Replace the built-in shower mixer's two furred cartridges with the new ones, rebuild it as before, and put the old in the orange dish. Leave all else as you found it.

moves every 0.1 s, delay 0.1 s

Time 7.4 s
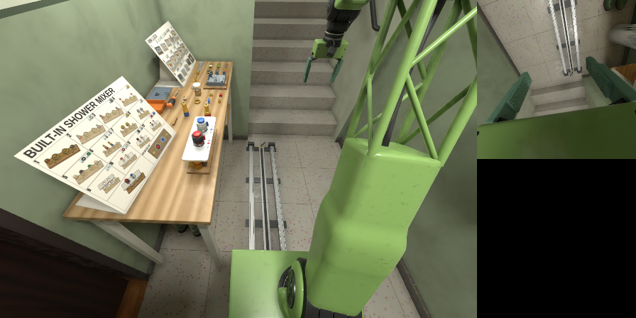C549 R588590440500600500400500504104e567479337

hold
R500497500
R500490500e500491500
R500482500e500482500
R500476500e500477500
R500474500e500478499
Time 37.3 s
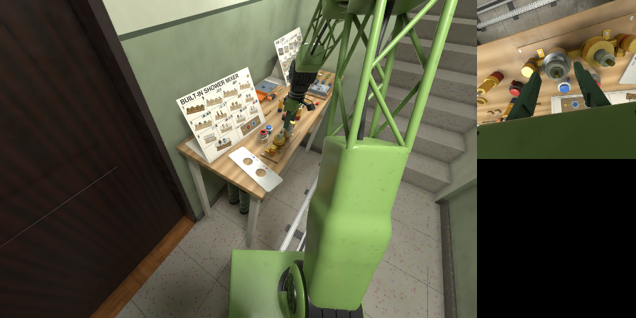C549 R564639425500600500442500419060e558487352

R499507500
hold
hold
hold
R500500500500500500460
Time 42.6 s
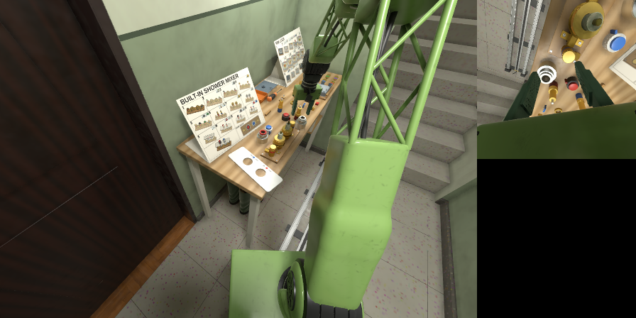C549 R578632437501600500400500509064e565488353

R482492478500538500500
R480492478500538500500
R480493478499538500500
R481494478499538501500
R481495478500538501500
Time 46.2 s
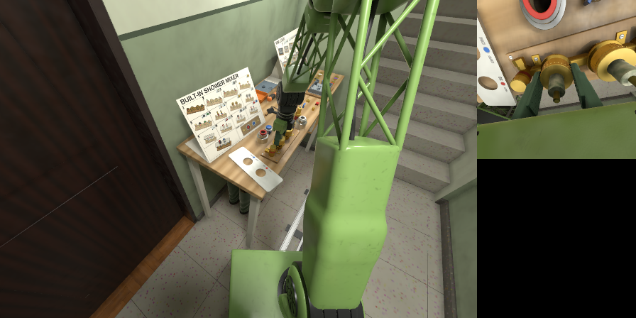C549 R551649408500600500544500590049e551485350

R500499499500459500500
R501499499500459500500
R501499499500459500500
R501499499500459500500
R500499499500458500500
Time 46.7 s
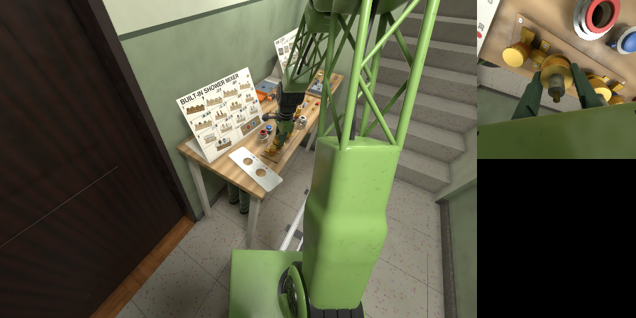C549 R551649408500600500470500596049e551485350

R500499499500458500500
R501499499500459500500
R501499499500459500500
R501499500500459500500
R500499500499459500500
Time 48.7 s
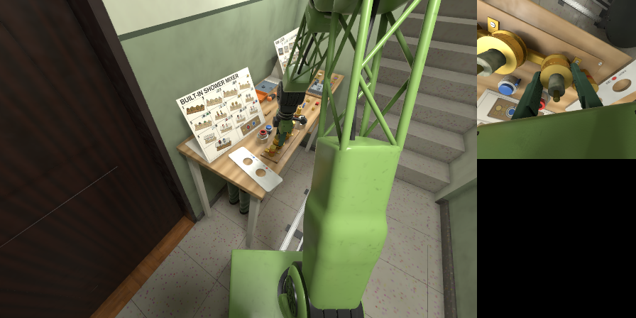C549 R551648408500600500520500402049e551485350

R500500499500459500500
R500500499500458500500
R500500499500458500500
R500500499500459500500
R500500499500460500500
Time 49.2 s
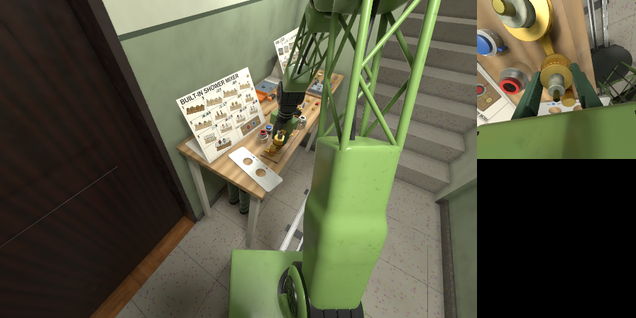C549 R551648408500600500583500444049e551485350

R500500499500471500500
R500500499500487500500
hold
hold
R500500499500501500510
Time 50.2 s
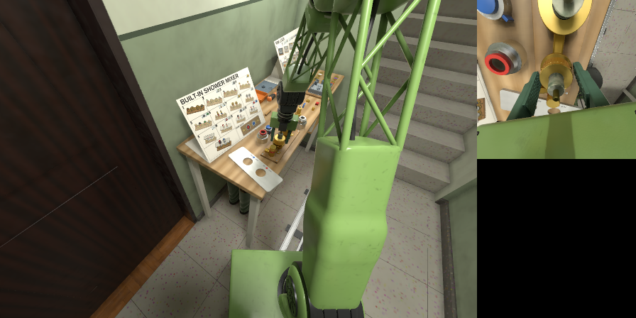C549 R551648408500600500596500473058e551485350

R500500500500534500500
R500500500500540500500
R500500500500541500500
R500500500500541500500
R500500500500541500500
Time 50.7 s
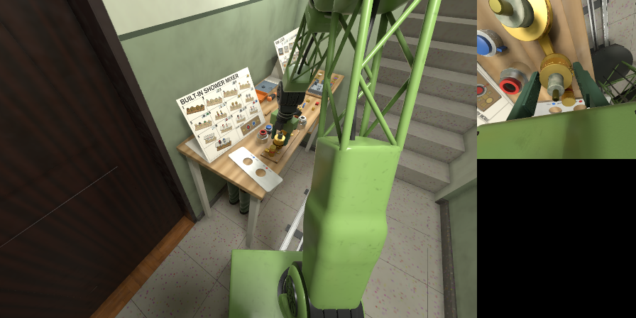C549 R551648407500600500561500421058e551485350

R500500500500541500500
R500500500500541500500
R500500500500541500500
R500500500500541500500
R500500501500541500500
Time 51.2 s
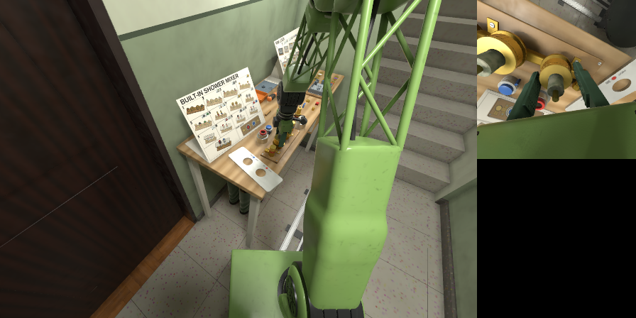C549 R551648407500600500490500401058e551485349

R500500501500541500500
R500500500500541500500
R500500499500541500500
R500500500500541500500
R500500500500541500500
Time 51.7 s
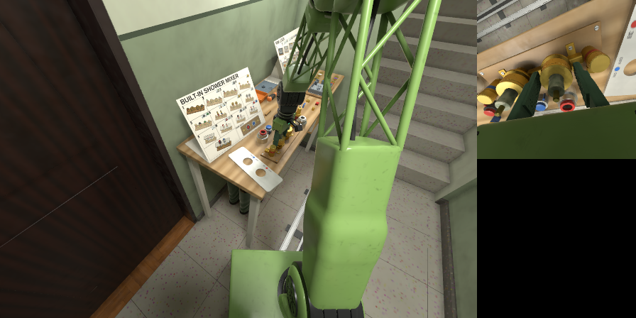C549 R551648407500600500424500435058e551485349

R500500500500541500500
R500500500500541500500
R500500500500541500500
R500500500500541500500
R500500500500541500500
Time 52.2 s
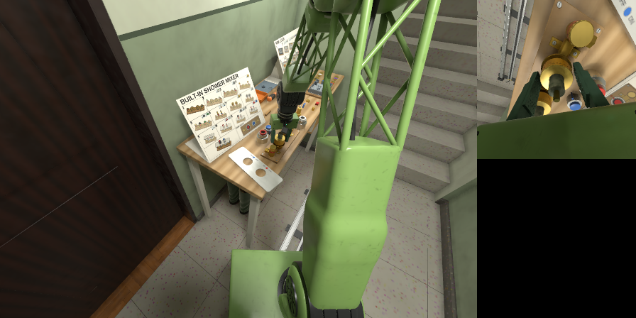C549 R551648408500600500400500506058e551485349

R500500500500541500500
R500500500500541500500
R500500500500541500500
R500500500500541500500
R500500500500541500500
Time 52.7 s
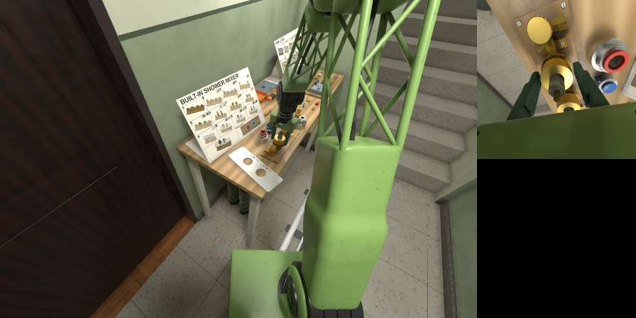C549 R551648408500600500432500573058e551485350

R500500500500541500500
R500500500500541500500
R500500500500541500500
R500500500500541500500
R500500500500541500500
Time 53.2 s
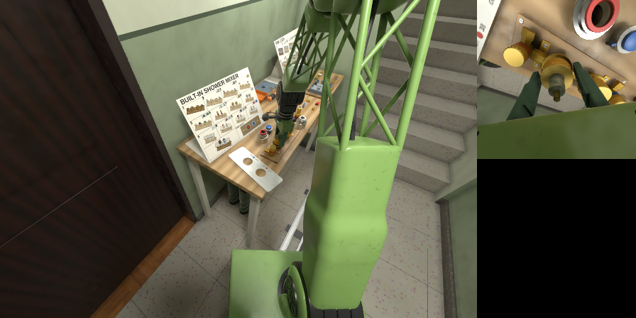C549 R551648408500600500501500600058e551485350

R500500500500541500500
R500500500501541500500
R500500500501541500500
R500500500500541500500
R500500500500541500500
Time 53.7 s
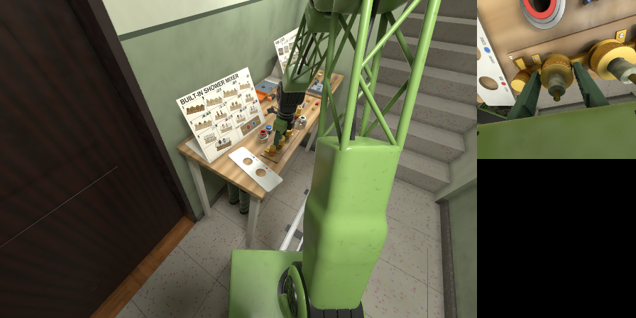C549 R551648408500600500570500571058e551485350

R500500500500541500500
R500499500500533500500
R500500500500517500500
hold
R500500500
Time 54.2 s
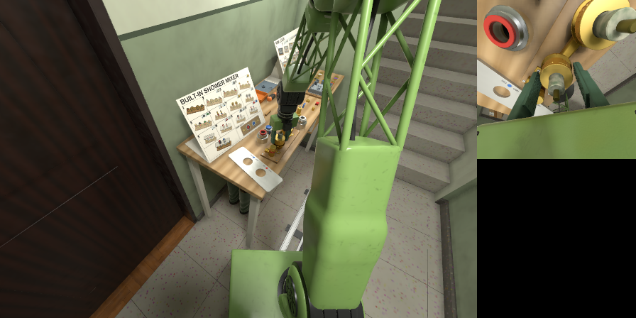C549 R551648408500600500597500526058e551485349

hold
R500500500500500500460
R500500500500500500460
R500500500500500500460
R500500500500500500490
R500500500500500500490
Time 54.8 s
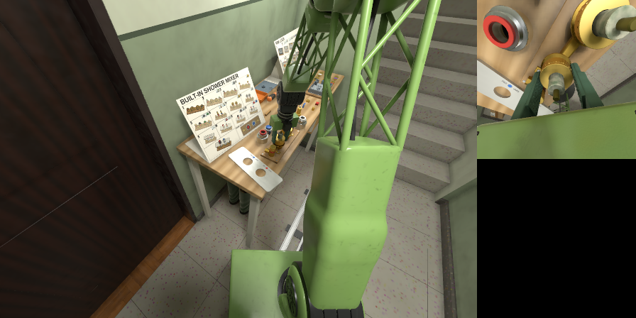C549 R551648408500600500597500526050e551485349

R500500500500500500490
R500500500500492500500
R500500500500476500500
R500500500500464500500
R500500500500460500500
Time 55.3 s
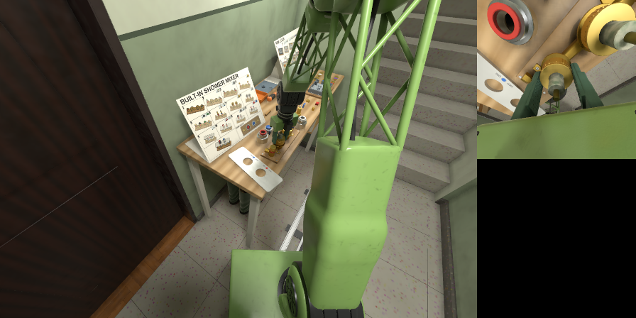C549 R551648408500600500584500554050e551485349

R500500500500459500500
R500500500500459500500
R500500500500459500500
R500500500500459500500
R500500500500459500500
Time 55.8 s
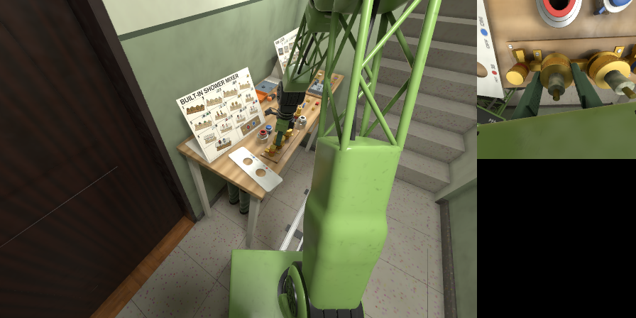C549 R552648408500600500524500597050e551485349

R500500500500459500500
R500500500500459500500
R500500499500459500500
R500500499500459500500
R500500499500459500500
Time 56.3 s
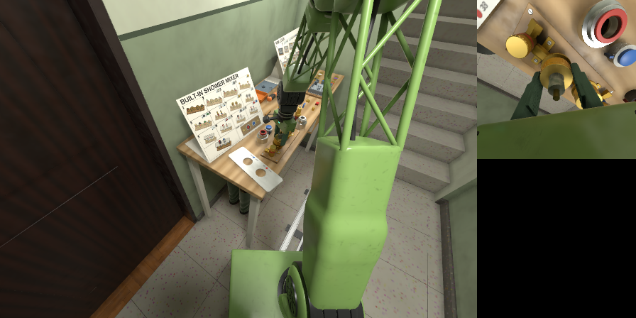C549 R552648408500600500451500587050e551485349

R500500499500459500500
R500500499500459500500
R500500499500459500500
R500500499500458500500
R500500499500458500500
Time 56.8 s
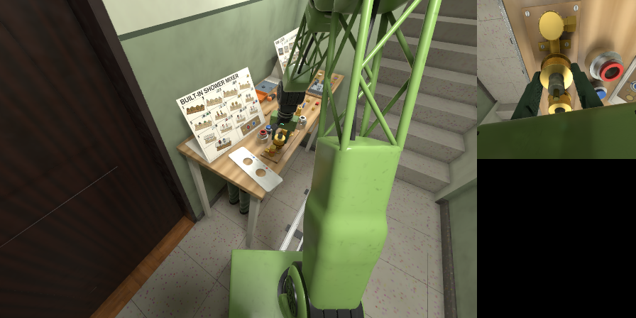C549 R551648408500600500404500529050e551485349

R500500499500459500500
R501500499500459500500
R501500499500459500500
R501500499500459500500
R501500499500459500500
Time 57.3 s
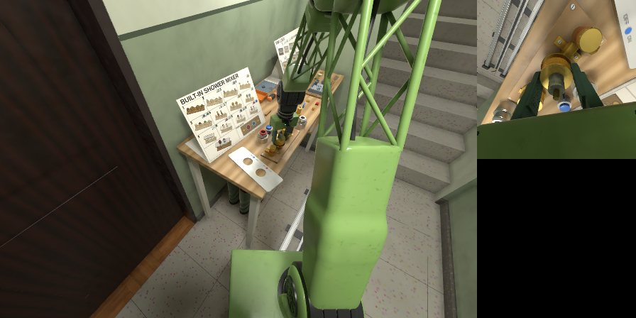C549 R551648408500600500411500455050e551485349

R501500499500459500500
R501500499500459500500
R501500499500459500500
R501500499500459500500
R501500499500459500500
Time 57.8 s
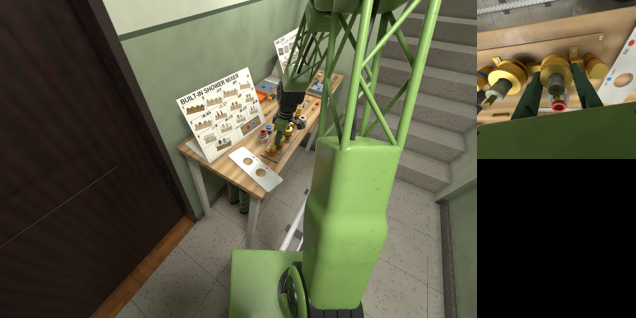C549 R551648408500600500467500406050e551485349

R501500499500459500500
R501500499500459500500
R501500500500459500500
R501500500500459500500
R501500500500459500500
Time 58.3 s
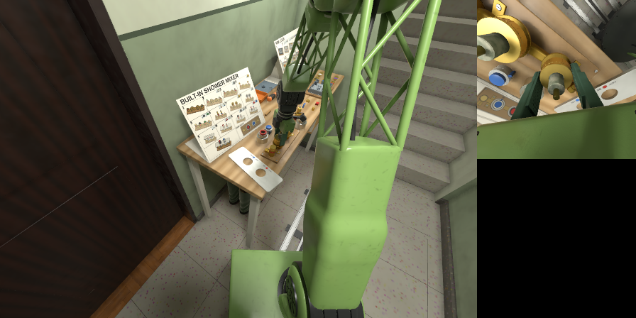C549 R551648408500600500541500409050e551485349

R501500500500459500500
R501500500500459500500
R501500500500459500500
R501500500500459500500
R501500500500469500500
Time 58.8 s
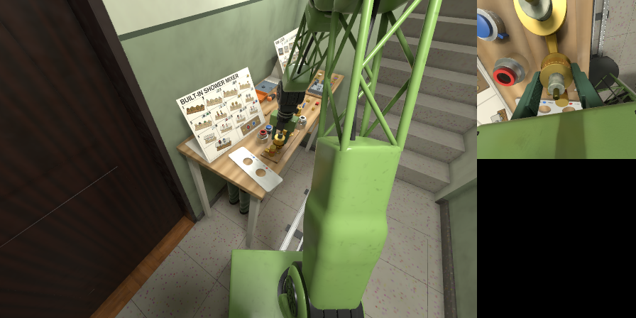C549 R551648408500600500593500462050e551485349

R501500500500486500500
R501500500500497500500
hold
R501500500500500500510
R501500500500500500508
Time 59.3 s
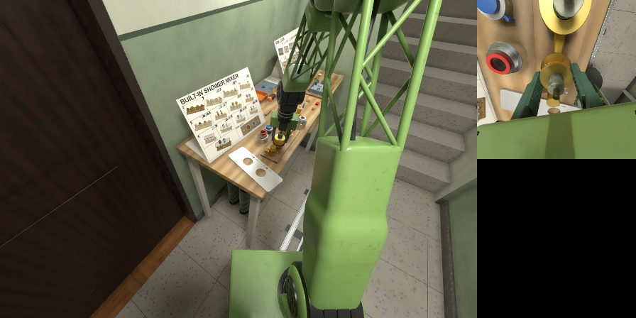C549 R551648408500600500597500475054e551485349

hold
hold
R500500500500501500500
R500500500500511500500
R500500500500527500500
R500500500500538500500
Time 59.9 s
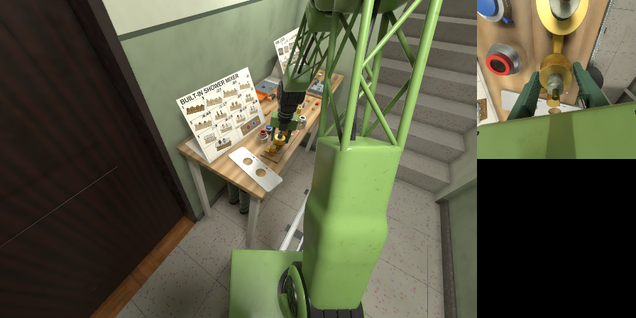C549 R552648408500600500593500464058e551485349

R500500500500541500500
R500500500500541500500
R500500500500541500500
R500500500500541500500
R500500500500541500500
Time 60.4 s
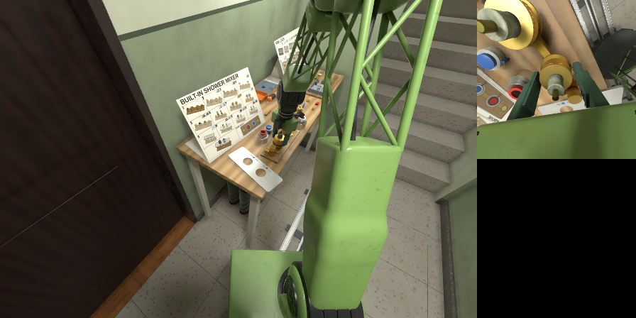C549 R552648408500600500549500413058e552485349

R500500500500541500500
R500500500500541500500
R500500500500541500500
R500500500500541500500
R500500500500541500500
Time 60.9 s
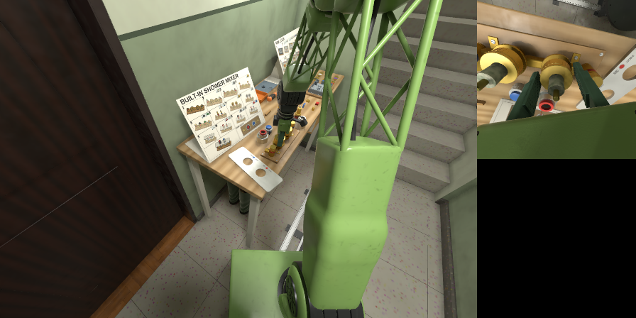C549 R552648408500600500468500405058e551485349

R500500500500541500500
R500500500500541500500
R500500500500541500500
R500500500500541500500
R500500500500541500500
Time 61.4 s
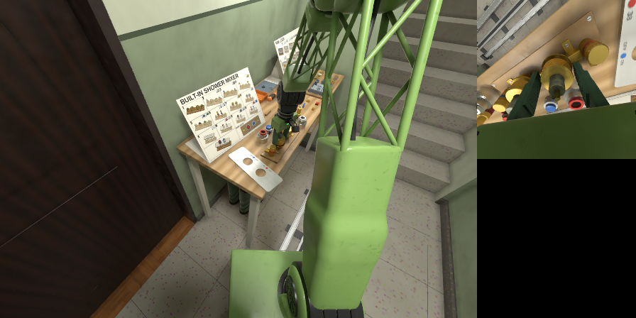C549 R552648408500600500412500453058e551485349

R500500500500541500500
R500500500500541500500
R500500500500541500500
R500500500500540500500
R500500500500540500500
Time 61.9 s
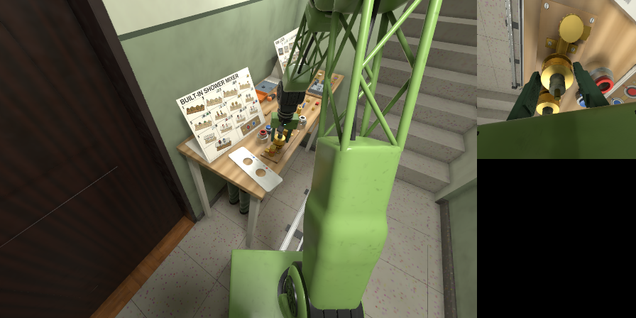C549 R552648408500600500404500527058e551485349

R500500500500541500500
R500500500500541500500
R500500500500541500500
R500500500500541500500
R500500500500541500500
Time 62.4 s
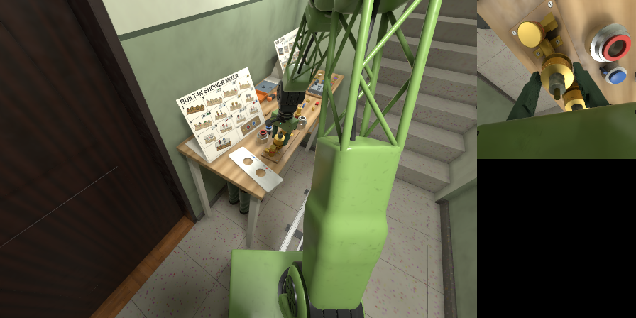C549 R552648408500600500449500586058e551485349

R500500500500541500500
R500500500500541500500
R500500500501541500500
R500500500501541500500
R499500500500541500500
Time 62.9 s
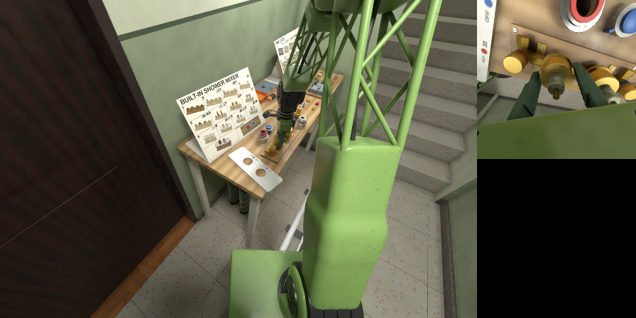C549 R552648408500600500522500597058e551485349

R500500500500541500500
R500500500500541500500
R500500500500541500500
R500500500500541500500
R500500500500540500500
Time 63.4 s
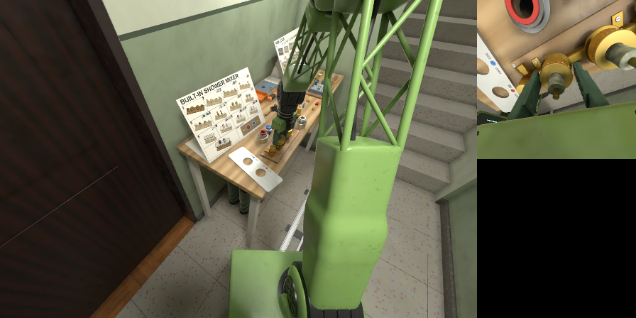C549 R551648408500600500583500555058e551485349

R500500500500527500500
R500501500500511500500
R500500500
hold
R500500500500500500460
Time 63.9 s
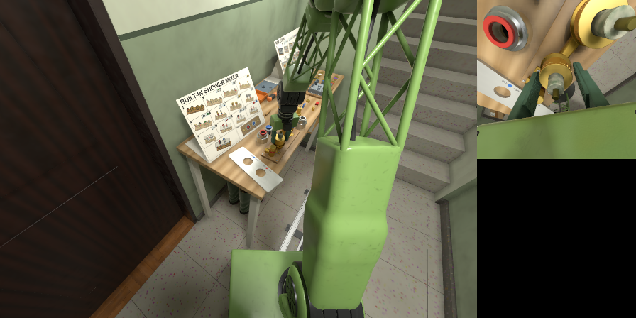C549 R551648408500600500597500526058e551485349

R500500500500500500460
R500500500500500500460
R500500500500500500460
R500500500500499500490
R500500500500486500490
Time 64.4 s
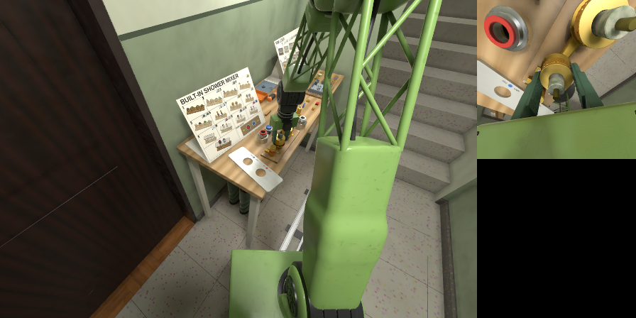C549 R551648408500600500597500526050e551485349

R500499500500470500490
R500499500500461500500
R500499500500459500500
R500499500500459500500
R500499500500459500500
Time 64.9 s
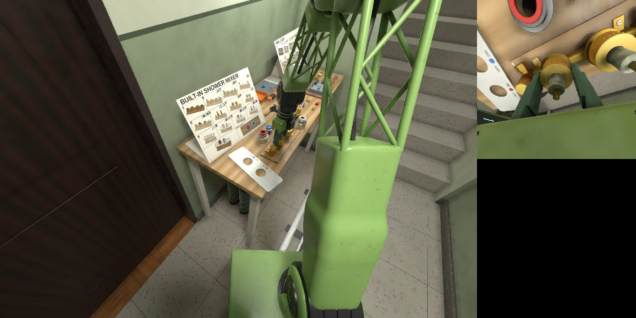C549 R551648408500600500560500580050e551485349

R500499500500459500500
R500499500500459500500
R500499500500459500500
R500499500500459500500
R500499500500459500500
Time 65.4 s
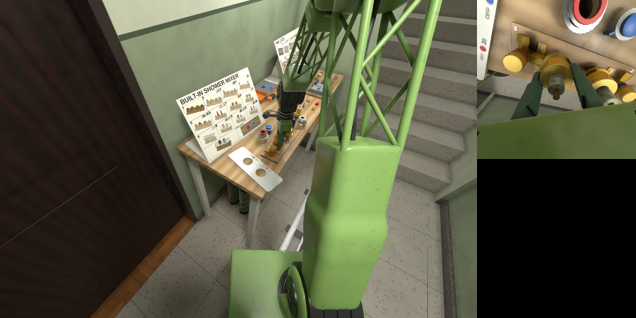C549 R552648408500600500488500599050e551485349

R500499500500459500500
R500500499500459500500
R500500499500459500500
R500500499500459500500
R500500499500459500500
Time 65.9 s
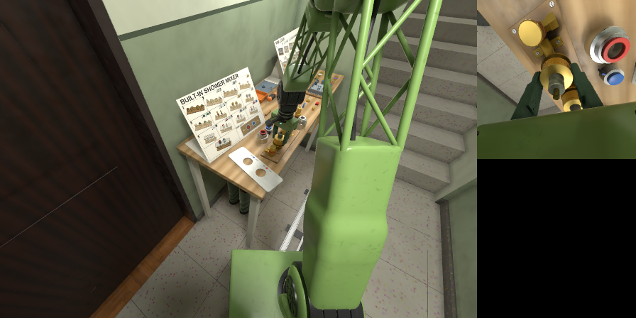C549 R551648408500600500423500564050e551485349

R500500499500459500500
R500500499500459500500
R500500499500459500500
R500500499500459500500
R501500499500458500500
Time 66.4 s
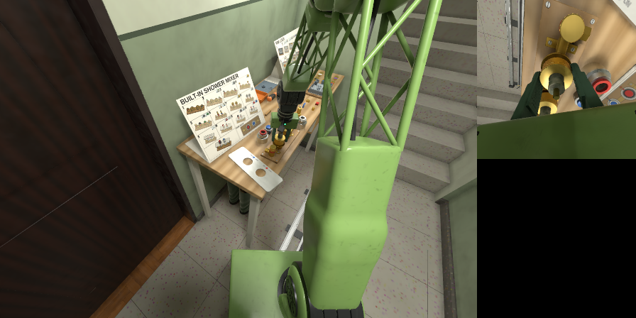C549 R551648408500600500400500493050e551485349

R501500499500458500500
R501500499500459500500
R501500499500459500500
R501500499500459500500
R501500499500459500500
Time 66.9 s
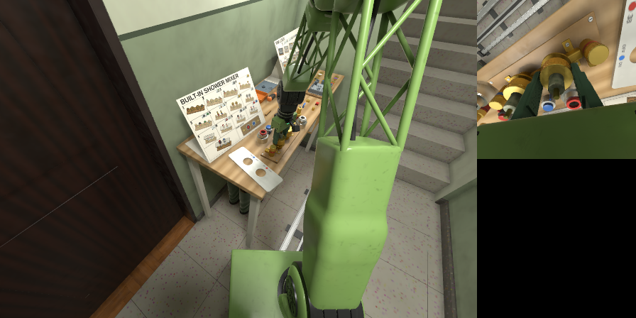C549 R551648408500600500433500426050e551485349

R501500499500459500500
R501500499500459500500
R501500499500459500500
R501500499500459500500
R501500500500459500500
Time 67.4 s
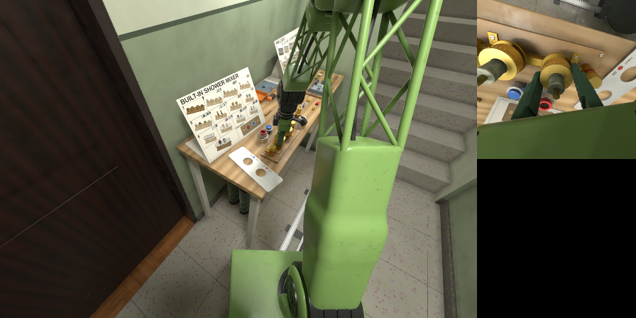C549 R551648408500600500503500400050e551485349

R501500500500459500500
R501500500500459500500
R501500500500459500500
R501500500500459500500
R501500500500459500500
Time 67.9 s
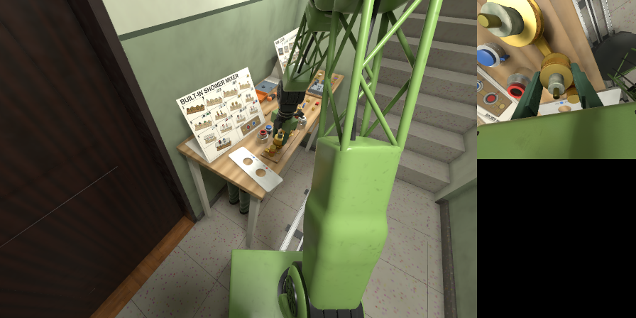C549 R551648408500600500571500429050e551485349

R501500500500459500500
R501500500500461500500
R501500500500476500500
R501500500500491500500
hold
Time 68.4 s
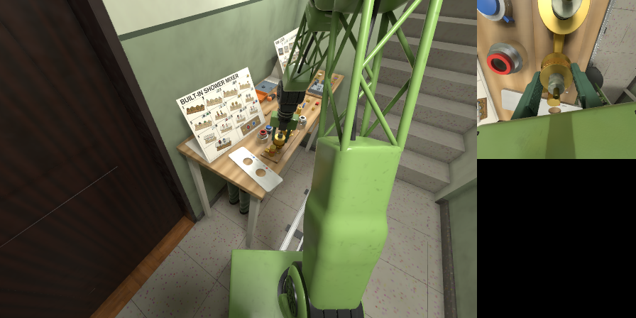C549 R551648408500600500597500474050e551485349

hold
R501500500500501500510
R501500500500501500508
hold
hold
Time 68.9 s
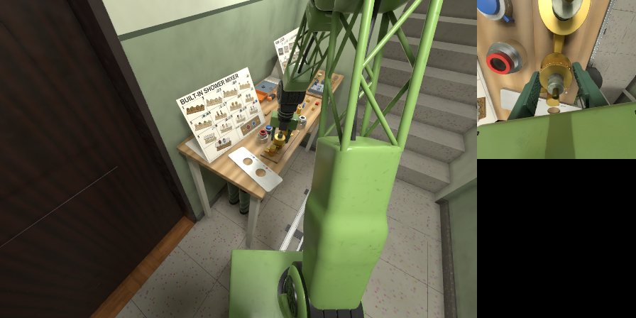C549 R552648408500600500597500474058e551485349

R500500500500503500500
R500500500500517500500
R500500500500533500500
R500500500500541500500
R500500500500542500500
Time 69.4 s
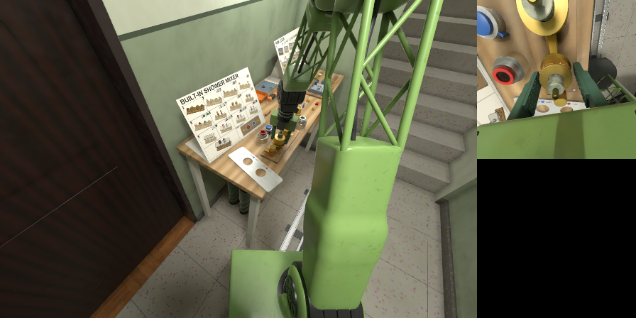C549 R552648408500600500579500438058e552485349

R500500500500541500500
R500500500500541500500
R500500500500542500500
R500500500500542500500
R500500500500542500500
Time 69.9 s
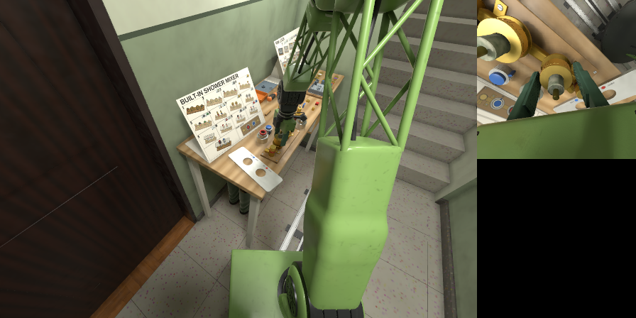C549 R552648408500600500513500401058e552485349

R500500500500542500500
R499500500500542500500
R500500500500541500500
R500500500500541500500
R500500500500533500500
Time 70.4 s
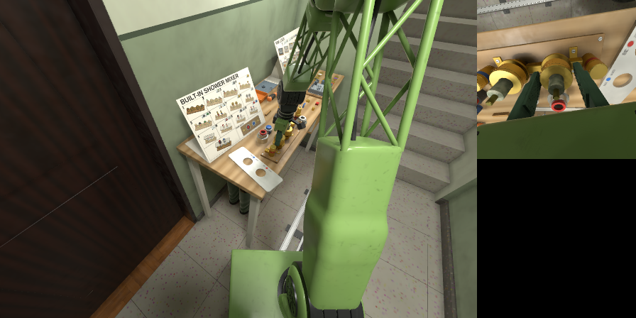C549 R552648408500600500440500420058e551485349

R500500500500516500500
R500500500500504500500
hold
hold
R500500500500500500460
R500500500500500500460
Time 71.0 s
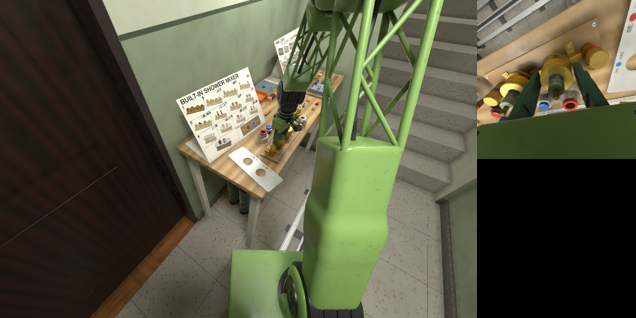C549 R551648408500600500429500429058e551485349

R500500500500500500460
R500500500500500500460
R500500500500500500490
R500500500500500500490
R500500500500490500490
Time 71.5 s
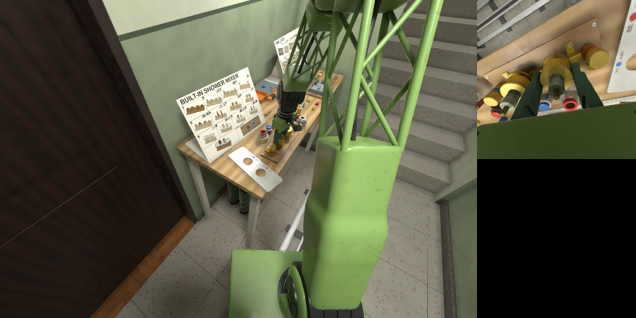C549 R551648408500600500429500430050e551485349

R500500500500474500500
R500500500500463500500
R500500500500459500500
R500500500500458500500
R500500500500458500500
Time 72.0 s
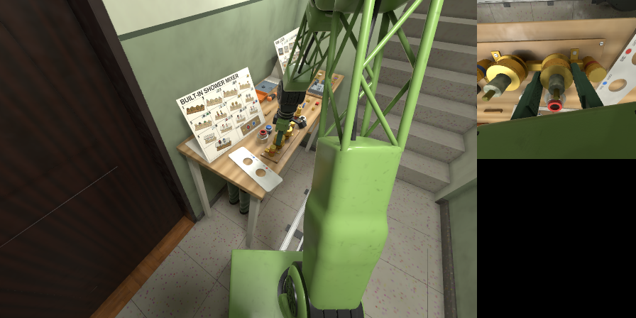C549 R551648408500600500477500403050e552485349

R500500500500458500500
R500500500500458500500
R500500500500458500500
R500500499500458500500
R500500499500458499500
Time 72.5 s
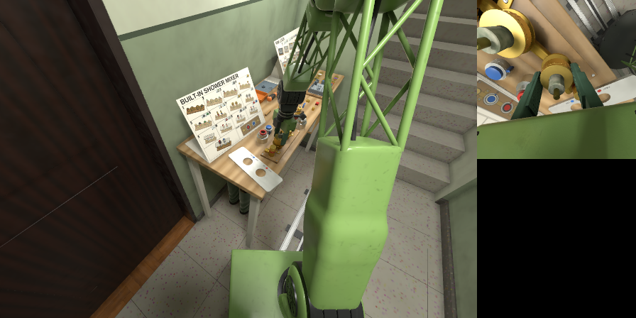C549 R551648408500600500552500415050e552485349

R500500499500458499500
R500500499500458500500
R500498499500461500500
R500488499500476500500
R500476499500491500500
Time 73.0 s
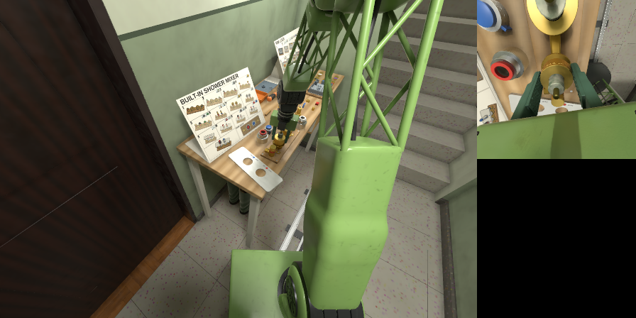C549 R551647408500600500596500471050e551484347

R500463500
R500457504499502500500
R502460517499508500500
R504471534500516500500
R505491548500526500500
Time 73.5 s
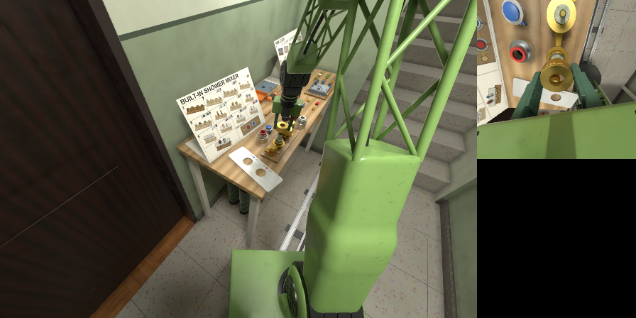C548 R552628413500600500594500467050e552478337

R505507555500534500500
R505521557500537500500
R505528554501538500500
R504535548501538499500
R504541542501538499500
